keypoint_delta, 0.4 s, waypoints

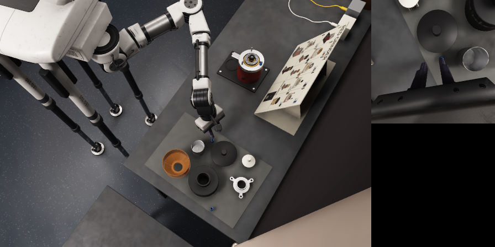R 17 1254 473, 20 95 -23, -76 0 -65, 28. Base. Camera 1324, -8 92 38, 100 8 0

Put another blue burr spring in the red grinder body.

R488521484500499495498499497 B500500500
